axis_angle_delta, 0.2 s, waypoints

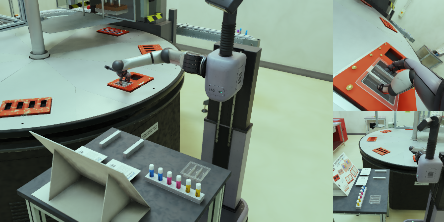R -12 -674 932, -9 -26 -96, -100 4 8, 33, tips 13 17 104, 21 62 106, 5 63 106, -9 36 47. Base. Camera 1545 567 1791, -76 -45 -47, -52 85 3

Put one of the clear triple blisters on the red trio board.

position: 0.0 0.0 -0.1; rotation: 0.30 -0.89 0.33 0.1; gripper: 3.1; thumb: 0.0 -0.1 0.0; index: 0.0 0.1 0.0; middle: 0.0 0.1 0.0; ring: 0.0 0.0 0.0
base: 0.0 0.0 0.0
